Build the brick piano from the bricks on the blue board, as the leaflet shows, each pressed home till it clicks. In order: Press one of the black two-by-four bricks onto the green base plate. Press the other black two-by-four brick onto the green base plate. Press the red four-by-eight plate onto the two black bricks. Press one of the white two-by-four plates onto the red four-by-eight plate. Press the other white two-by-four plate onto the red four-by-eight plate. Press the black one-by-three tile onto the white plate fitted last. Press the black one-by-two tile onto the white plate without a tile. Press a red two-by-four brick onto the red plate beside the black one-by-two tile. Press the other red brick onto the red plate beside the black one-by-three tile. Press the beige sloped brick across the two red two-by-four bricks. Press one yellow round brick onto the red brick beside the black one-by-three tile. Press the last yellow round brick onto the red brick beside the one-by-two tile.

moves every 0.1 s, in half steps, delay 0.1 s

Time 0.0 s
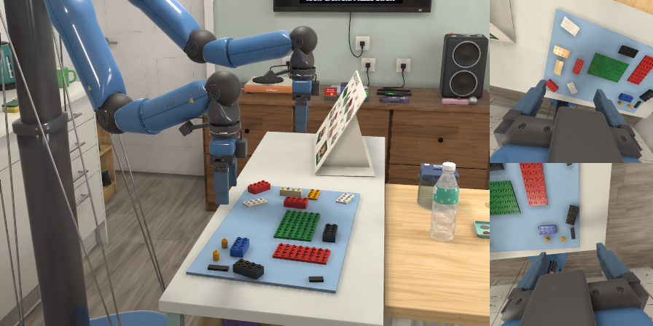C519 R487625556500600500487500401094e422590596 L536615652500600500486500401094e466565690

hold
B502498499
B506494496
B512488493
B517482490
B522476487
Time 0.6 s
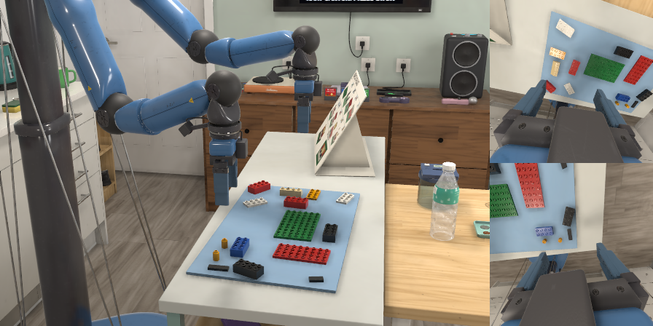C519 R488625551500600499485500401094e423590593 L538615646500600500485500401094e469565686

B525472485
B528470484
B528469483
B528470483
B527471484
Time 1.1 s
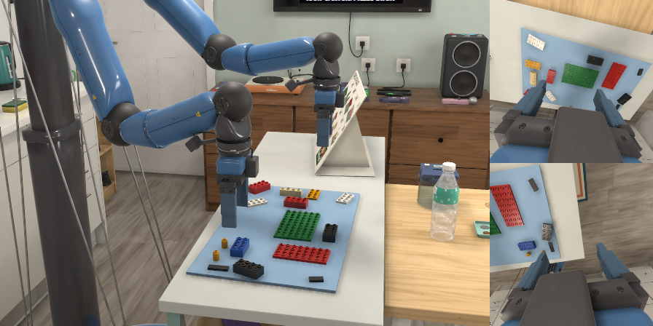C519 R493626526500600500479500402094e430590573 L549615617500600500479500402094e481565663

B525474485
B521477487
B516482490
B511488493
B506495497
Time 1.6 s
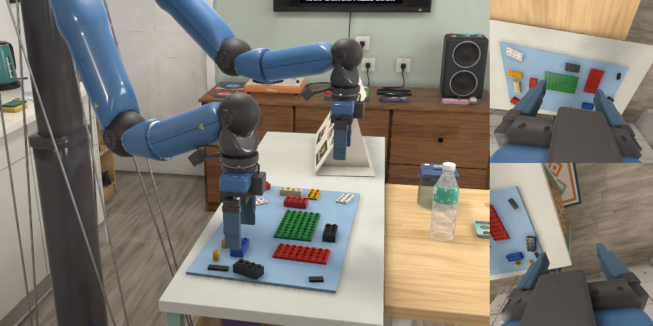C519 R496626506500600500474500403094e435589556 L556616594500600501474501403094e491565643

R496494508
hold
hold
hold
hold
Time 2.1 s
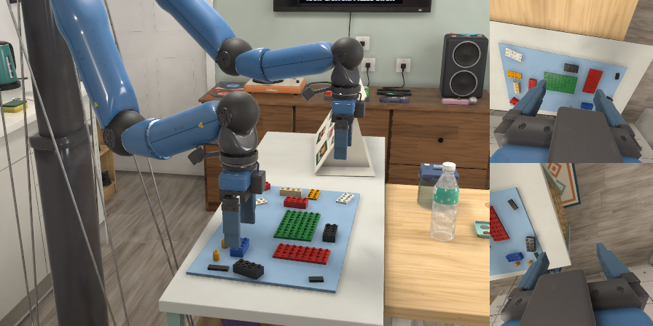C519 R496625506500600500474500403094e436589554 L556615595500600500474500403094e492565641

hold
hold
hold
hold
R500504520500504500460 L495512504500500500483
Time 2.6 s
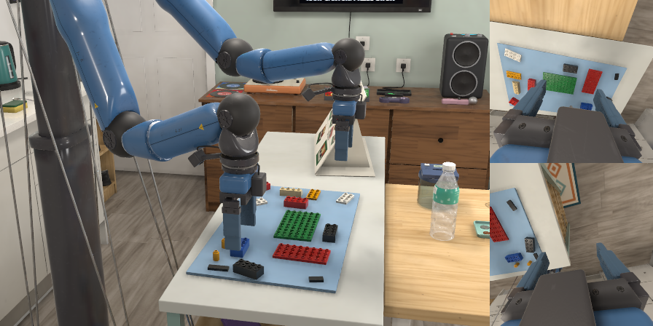C519 R496626505500600500474500403094e436590554 L556615594500600500474500403094e492565640

R502514539499508498460 L492532503
R503528569499514498460 L487560503499498498500
R506538595500520500500 L482582506
R508544613500522500460 L477592510500498500500
R507546619500522500472 L479588509500498500500
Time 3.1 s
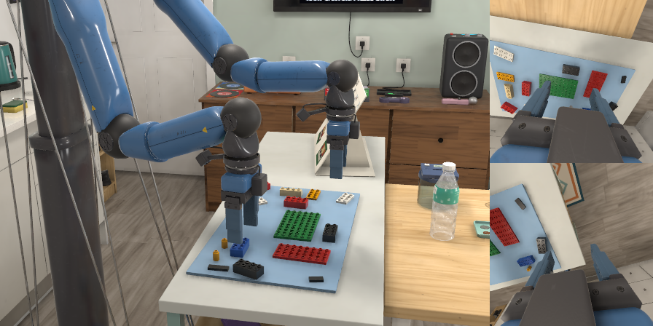C519 R497633523500600499462499407066e431593562 L553630595500600500475500403077e489569642

R506544618502522499500 L485566507
R505542608502522499500 L491540505
R503532579502516499500 L496518501
R503520549503510500500
R502508522
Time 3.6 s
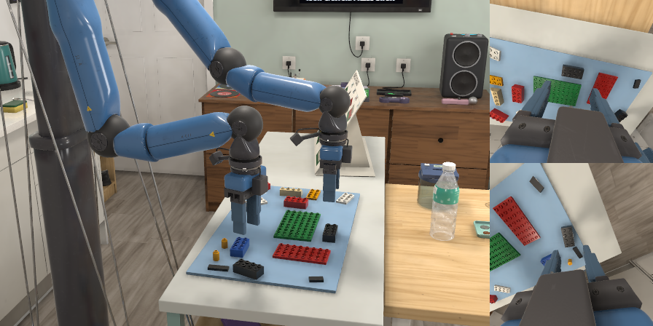C519 R498643550500600499446499416045e422596573 L550643597500600500476500403077e487571643

hold
hold
hold
R500500500
R500508500e500510500 L500508500e500510500
R500524500e500524500 L500524500e500524500
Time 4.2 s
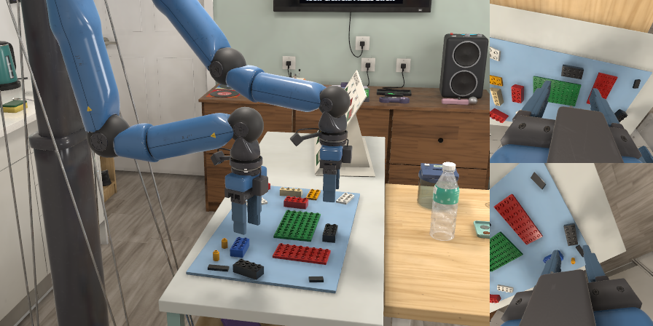C519 R498644552500600500445500416045e422596573 L550643596500600500476500403077e486571643

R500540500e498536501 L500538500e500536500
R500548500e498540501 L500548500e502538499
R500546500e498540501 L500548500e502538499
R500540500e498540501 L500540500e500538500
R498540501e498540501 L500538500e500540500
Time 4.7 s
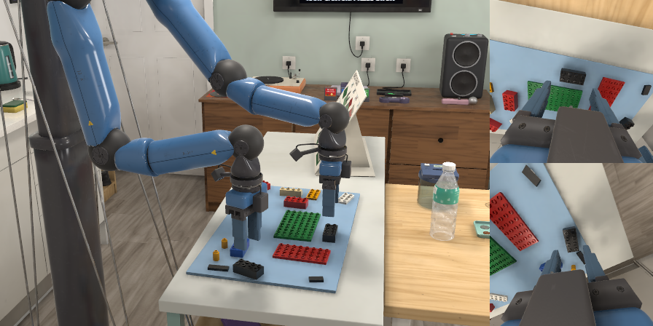C519 R498656552500600500445500416045e422607573 L550655596500600500476500403077e487582643

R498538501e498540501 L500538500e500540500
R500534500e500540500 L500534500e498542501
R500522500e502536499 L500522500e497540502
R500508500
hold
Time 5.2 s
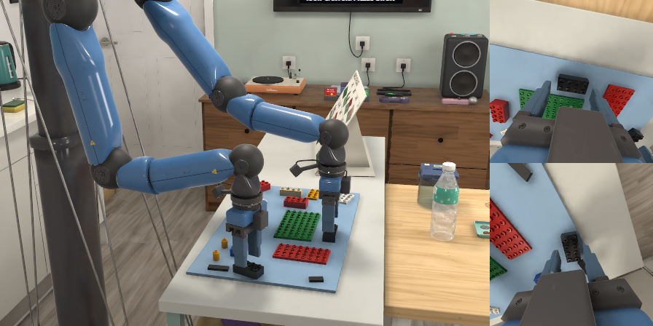C519 R498664552500600500445500416045e422616573 L550663596500600500476500403077e486591643

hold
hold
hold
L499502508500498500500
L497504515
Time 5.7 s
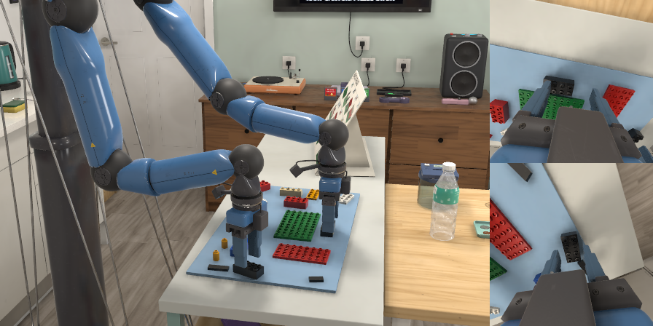C519 R498664552500600500445500416045e422616573 L550663596500600500476500403077e487592643

L496504518
L496502518
L499500511
hold
hold
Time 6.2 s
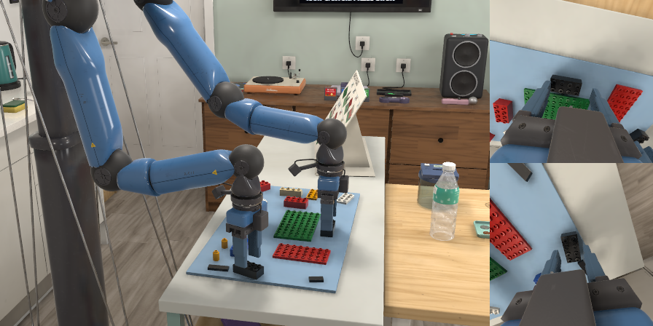C519 R498664552500600500445500416045e422616573 L549664600500600500477500403077e485595646

L501504512
L502508522
L499520518
L499528506498500501500
L500526500
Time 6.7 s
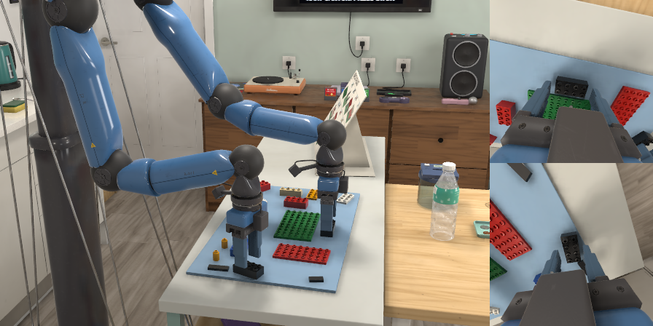C519 R498664552500600500445500416045e422616573 L550666603500600500477500403077e484596648

L502514499500500500475
hold
L499500498
hold
L498500501
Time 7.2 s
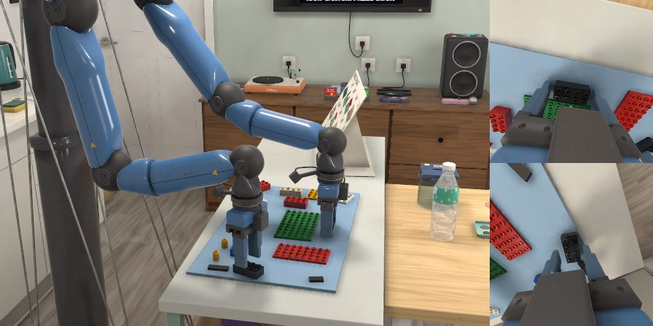C519 R498664552500600500445500416045e422616573 L550670603499600500477500403077e485595648

hold
L500498500
L497484502500508500500
L493466508500518500500
L487454515500534500500
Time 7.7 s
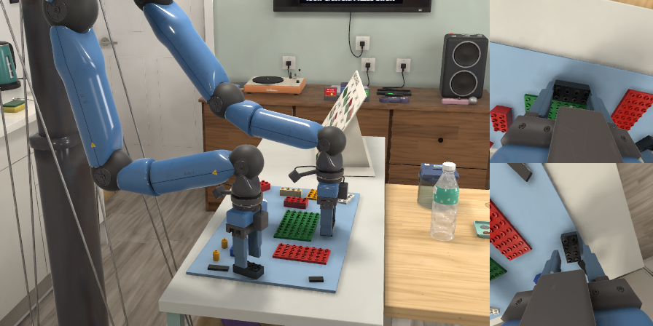C519 R498664552500600500445500416045e422616573 L549669604500600500474500403062e484596648

L482454522500548500500
L481470525500554500500
L480490526501558502500
L480500526503560500500
L480500526502560499500
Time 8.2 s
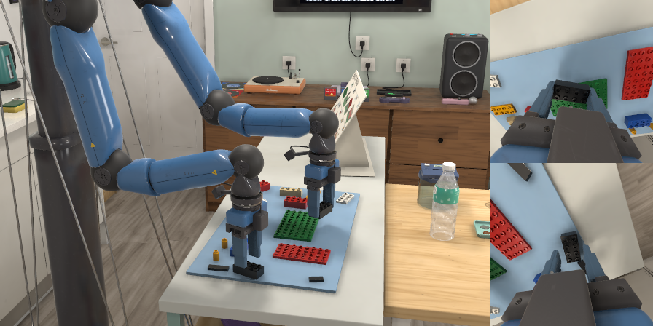C519 R498664552500600500445500416045e422616573 L545660609500600499435499424062e478602653

L480500526500560500500
L480500526500560500500
L480500526500560500500
L480500526500560500500
L480500526500560500500
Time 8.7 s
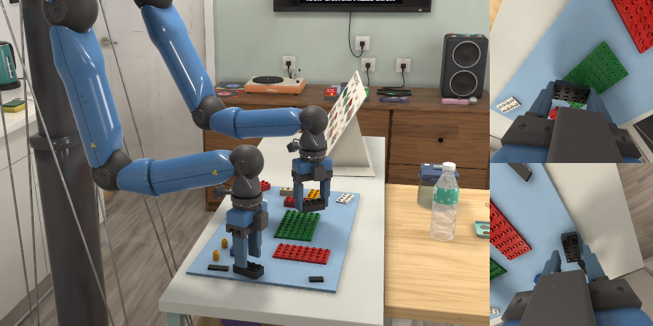C519 R498664552500600500445500416045e422616573 L539660616500600500404500472062e472607659

L481502525501558502500
L483510521503550500500
L485520517502540499500
L492530509500524500500
L497532505500510500500
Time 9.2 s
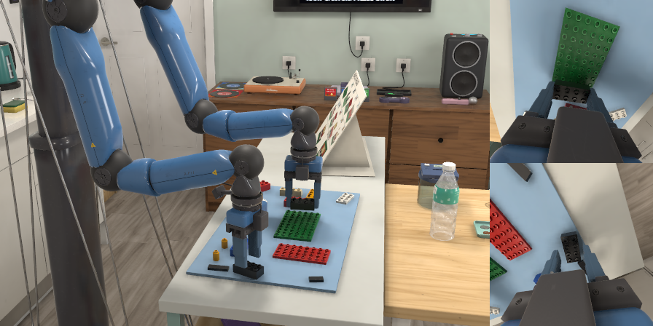C519 R498664552500600500445500416045e422616573 L534663623500600501403500523062e466610663

L500520500
hold
hold
hold
hold
hold
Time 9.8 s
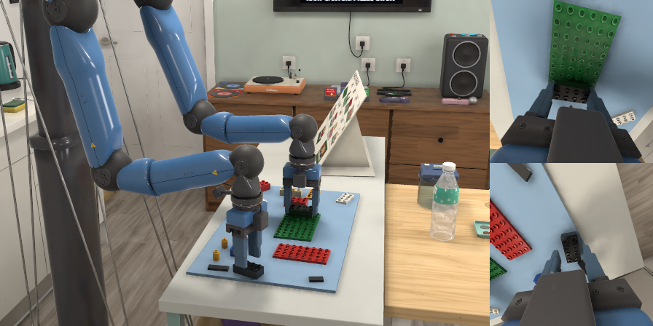C519 R498664552500600500445500416045e422616573 L534667623500600501403500525062e466611663

L499502498
hold
L500504500
L500506500
L498510501
L498520501
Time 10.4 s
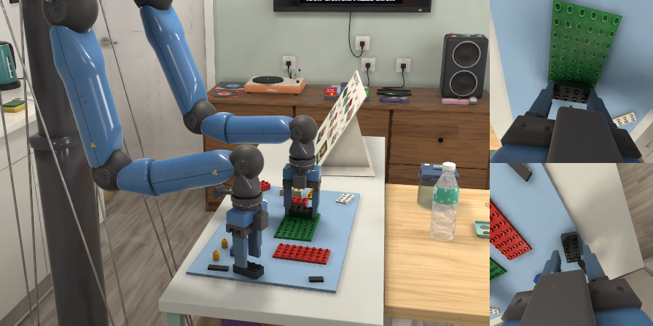C519 R498664552500600500445500416045e422616573 L534668623500600501403500525062e466611663

L498530501
L498530501
hold
L498514501
L498504501
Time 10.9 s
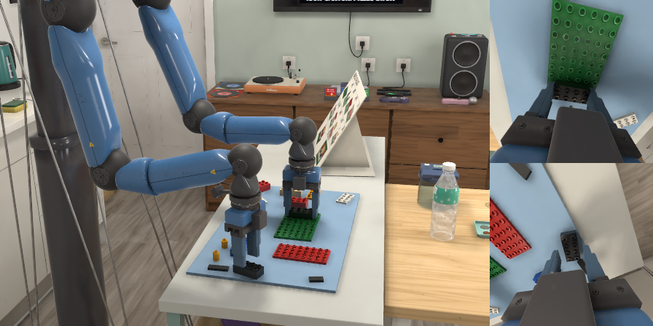C519 R498664552500600500445500416045e422616573 L534669623500600500403500525063e466610663

L498502501
hold
hold
hold
R500518500
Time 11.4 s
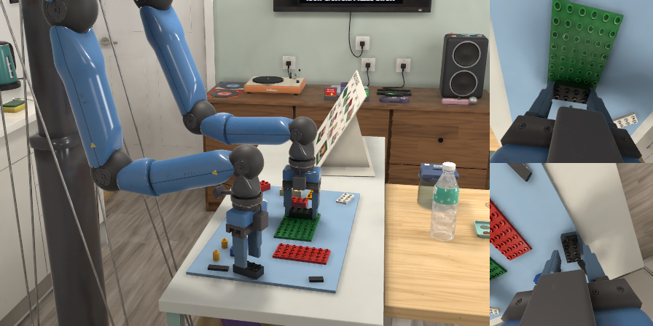C519 R498664552500600500445500416045e422616573 L534669623500600500403500525062e465611663

R502534499 L500500500498500501510
R500530500 L500500500498500501509
R500516500499500498475
R500506500
hold
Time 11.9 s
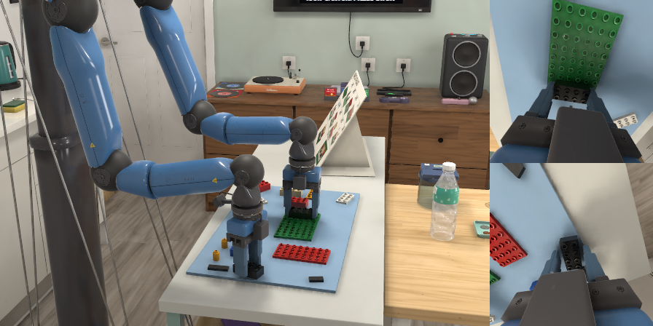C519 R499670552500600500445500416045e421617573 L534669623500600500403500525066e465611664

L500498500
hold
hold
R498498501 L500496500
R501484504 L498482501
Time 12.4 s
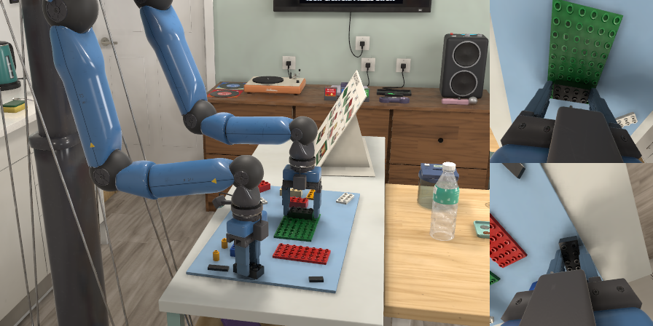C519 R499670552500600500445500416031e421617573 L534669623500600500403500525071e465611664

R505468509 L501468502
R519456528500494500500 L511462511500502500500
R534454553500488500500 L526462523500506500500
R548470577500486500500 L551476546500510500500
R558488594501482502500 L573492567501516502468
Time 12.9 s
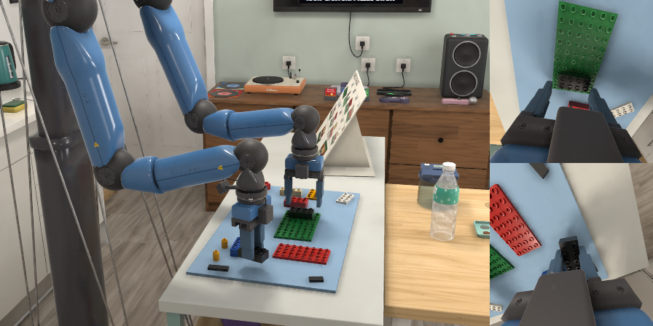C519 R504661560501600499450500413031e427616574 L538660626500600499404500529071e469609664

R563498600501480502500 L586500580501518502500
R563500600502480499500 L590502582502520499500
R562500602502480499500 L587504582500520497500
R559500598502482499500 L579506575500518497500
R550508583502484499500 L559516556502514499500
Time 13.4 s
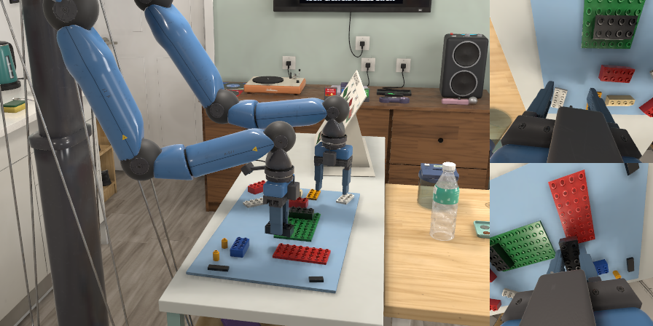C519 R519660585500600499465499406031e440612580 L559660646499600500410499543059e483603668

R539520563502488499500 L536524533502508499500
R523528536502492499500 L515518513
R508530514
R500520503 L499500498
hold
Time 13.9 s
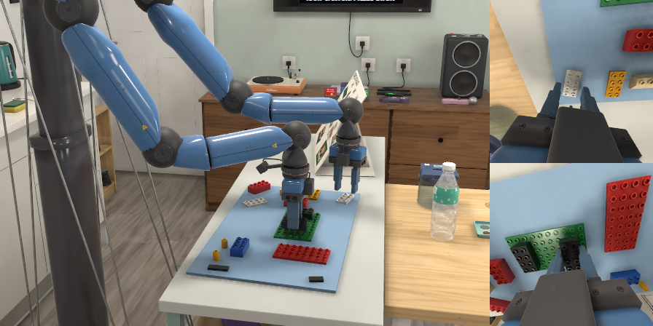C519 R528666600500600500475500403031e449607585 L569665655500600500413500550039e491598670

hold
hold
R502502499
R500502497
R499502498500502500500
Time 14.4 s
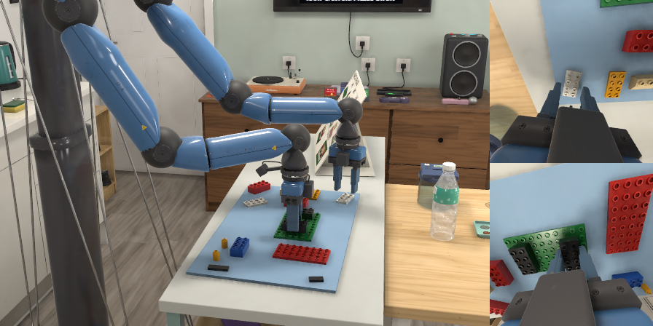C519 R528667600500600500474500403031e449607585 L568665655500600500413500549039e490598670

R499504498
R500506500 L498498501
R500508500
R498520501
R498530501
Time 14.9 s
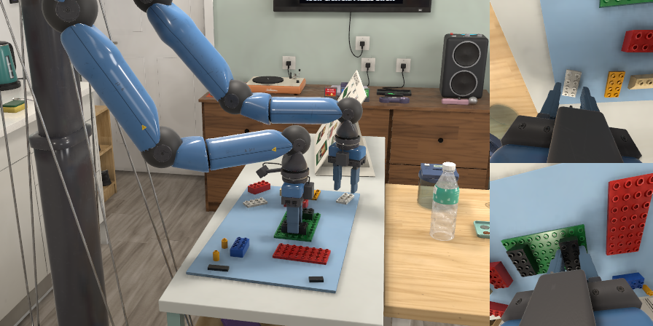C519 R528668599501600500474500403031e449607585 L568664655500600500413500549039e490598670

R500528500
hold
R497526500
hold
R497524500500500503510
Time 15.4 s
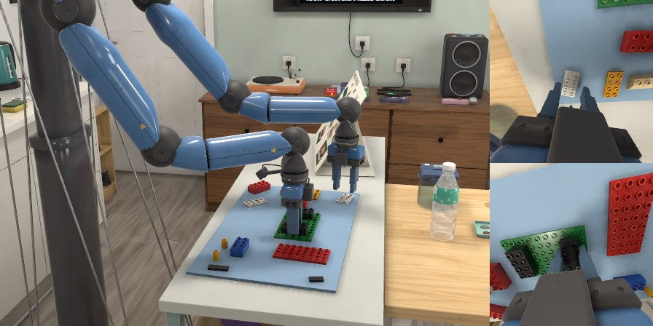C519 R528669599501600500474500403031e449607585 L568664655500600500413500549039e490598670

R498512501500500503509
R498502501
R498498501
R498496501
R497482500
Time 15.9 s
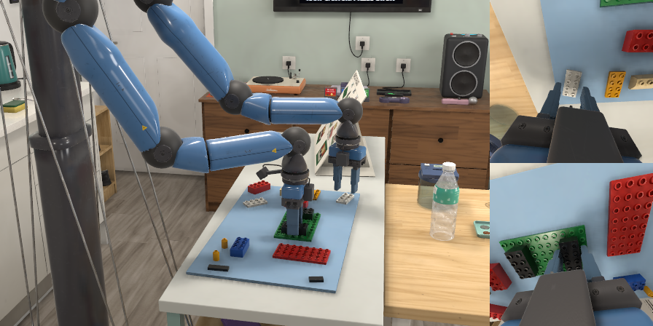C519 R528669599500600500474500403040e449607585 L569665655500600500413500549039e490598670

R499468498
R499462493
R501464482
R504480454500502500500
R508496425500502500532
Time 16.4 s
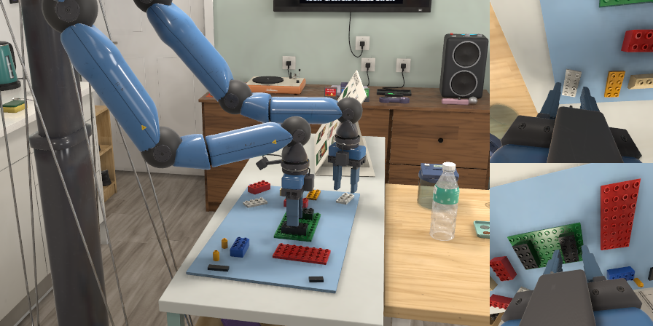C519 R528660596500600500474500403040e449607583 L568664655500600500413500549039e490598670

R509502404500502500500
R508506400500502500500
R505514422500502500500
R503522452500502500500
R504516479
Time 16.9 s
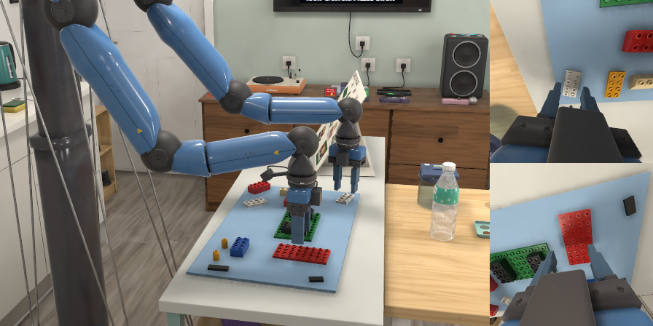C519 R530662575500600500472500404069e450607576 L568664655500600500413500549039e490598670

hold
hold
hold
R497516500
R499530498
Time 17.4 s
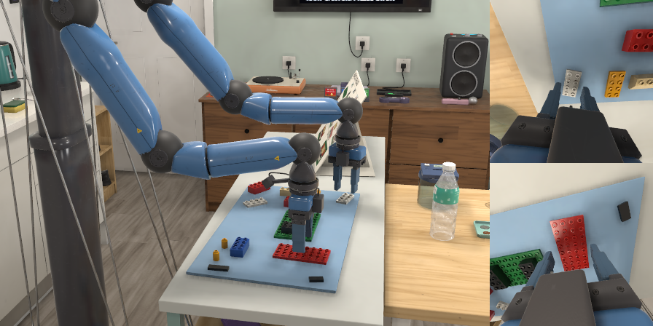C519 R531665572500600500471500404072e450607575 L568664655500600500413500549039e490598670

R499526498
R500514500500502500474
hold
hold
R500500500
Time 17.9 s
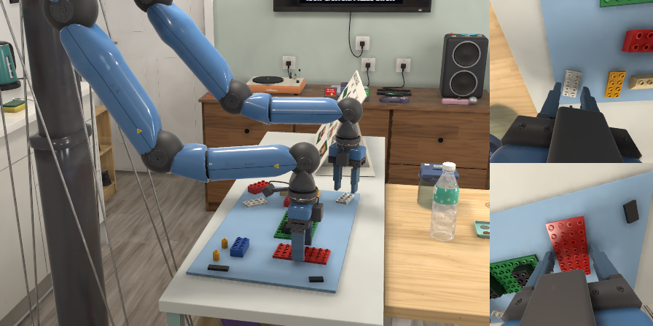C519 R530670572500600500471500404071e451607575 L568664655500600500413500549039e490598670

hold
hold
R500498503500498500500
R501484507500490500500
R500466516500482500500
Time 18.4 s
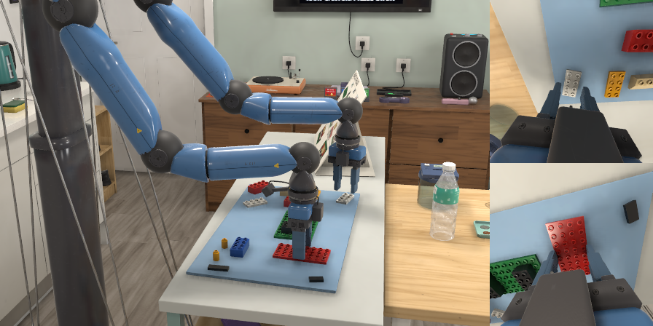C519 R530669572500600500471500404057e451607575 L568664655500600500413500549039e490598670

R499450528500468500500
R499444541500452500500
R500462548500444500500
R501484550500440500500
R502496552500440500500
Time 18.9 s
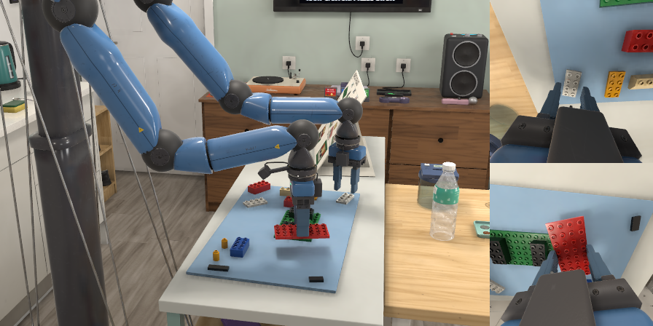C519 R530658581500600500506500400057e451607578 L568664655500600500413500549039e490598670

R502498552500440500500
R501500550500440500500
R499500551500440500500
R499500551500440500500
R499500551500440500500
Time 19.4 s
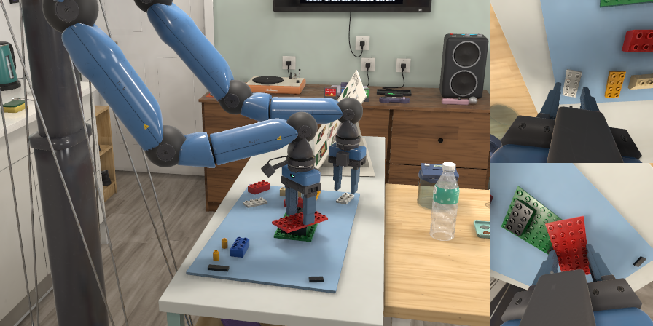C519 R531658595500600500560500420057e452606584 L568664655500600500413500549039e490598670

R502498552500440500500
R501498550500442500500
R500500543502450499500
R500506533502462499500
R499514518500478500500
